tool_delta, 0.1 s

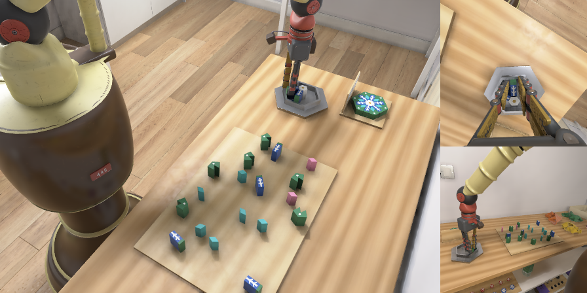R 225 716 918, 0 100 0, 0 0 100, 24. Camera 773, 0 74 68, 100 -1 0

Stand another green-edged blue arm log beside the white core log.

R500500494
